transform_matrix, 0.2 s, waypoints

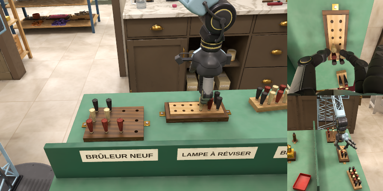R 895 75 104, 1 9 -100, 3 100 9, 28, tips 0 -27 176, 30 123 158, 0 24 178, -30 123 159. Base. Camera 746 -587 574, -7 81 -59, 100 6 -4
matrix: -1.000 0.025 0.005 0.895 0.026 0.996 0.088 0.075 -0.003 0.088 -0.996 0.104; gripper: 0.028; thumb: 0.000 -0.027 0.176; index: 0.030 0.123 0.158; middle: 0.000 0.024 0.178; ring: -0.030 0.123 0.159
base: 0.000 0.000 0.000

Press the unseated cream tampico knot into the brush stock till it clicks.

matrix: -1.000 0.025 0.003 0.895 0.025 0.996 0.088 0.093 -0.001 0.088 -0.996 0.115; index: 0.030 0.125 0.156; ring: -0.030 0.125 0.157
